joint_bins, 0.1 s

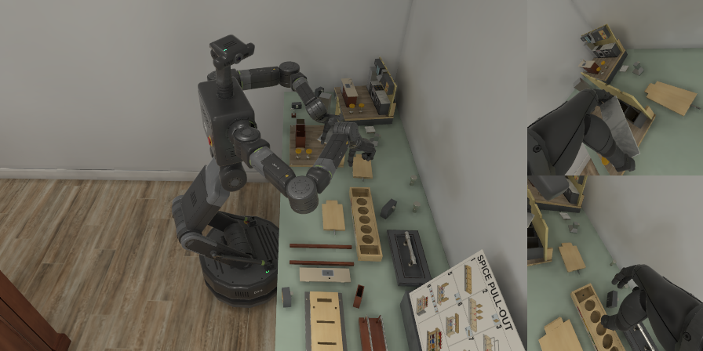R joints 90 78 -77 119 76 -69 33, 442 -328 1070, 0 0 -100, 99 17 0, 63, tips 15 8 125, 24 85 125, 6 86 125, -10 40 66, -21 39 59. L joints 90 -1 -90 93 58 -113 128, 443 -60 1005, 4 -4 -100, -77 -64 -1, 96, tips 15 19 119, 22 -114 120, 5 -114 122, -12 -114 118, -28 -103 103. Torso joints 325. Base. Camera -253 -1326 2124, 20 69 -69, 95 -32 -3

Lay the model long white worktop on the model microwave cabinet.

127 128 128 128 128 129 128 167 128 128 128 128 128 128 128 128 128 128 128 128 128 128 128 135 128 118 115 143 131 141 255 128 128 128 128 128 128 128 128 128 128 128 128 128 128 128 129 128 128 128
